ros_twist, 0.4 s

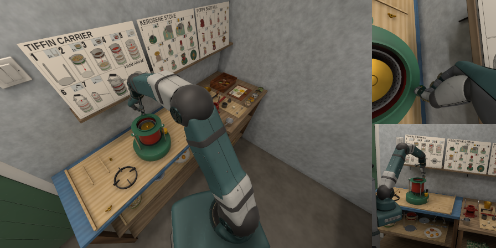R 624 318 250, 29 -36 -89, 33 91 -27, 0, tips 44 42 121, 22 58 124, 7 44 75. Base. Camera 17 161 773, 65 -10 -75, -15 -99 0

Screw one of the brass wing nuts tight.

twist: {linear: {x: 0.000, y: 0.000, z: 0.000}, angular: {x: 0.00, y: 0.00, z: 0.00}}
gripper: {position: 0.000}
thumb: {thumb_x: -0.006, thumb_y: 0.020, thumb_z: -0.016}
index: {index_x: 0.000, index_y: 0.000, index_z: 0.000}
middle: {middle_x: 0.000, middle_y: 0.000, middle_z: 0.000}
cmd_vel: {linear: {x: 0.000, y: 0.000}, angular: {z: -0.002}}
